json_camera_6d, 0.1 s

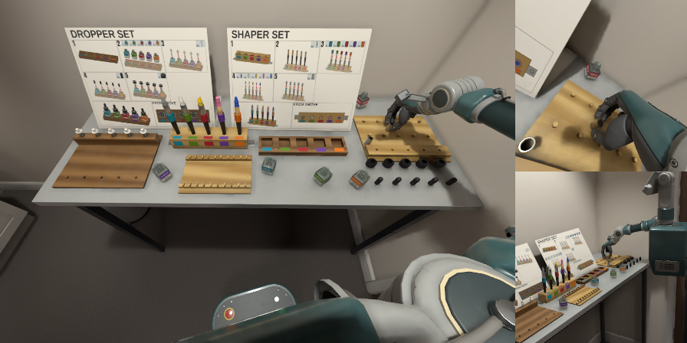R 459 -160 696, 0 55 83, 11 -83 55, 21, tips 15 29 124, 24 65 125, 7 65 125, -11 40 66, -21 40 59. Base. Camera 529, 0 -55 -83
{"arm": {"position": [0.459, -0.160, 0.696], "rotation": [-0.994, -0.087, 0.060, 0.106, -0.830, 0.548], "gripper": 0.021, "thumb": [0.015, 0.029, 0.124], "index": [0.024, 0.065, 0.125], "middle": [0.007, 0.065, 0.125], "ring": [-0.011, 0.040, 0.066], "little": [-0.021, 0.040, 0.059]}, "base": [0.000, 0.000, 0.000]}

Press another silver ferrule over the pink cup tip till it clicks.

{"arm": {"position": [0.459, -0.159, 0.697], "rotation": [-0.994, -0.087, 0.060, 0.106, -0.830, 0.547], "gripper": 0.015, "thumb": [0.015, 0.034, 0.123], "index": [0.024, 0.062, 0.124], "middle": [0.007, 0.062, 0.124], "ring": [-0.010, 0.040, 0.065], "little": [-0.021, 0.039, 0.059]}, "base": [0.000, 0.000, 0.000]}
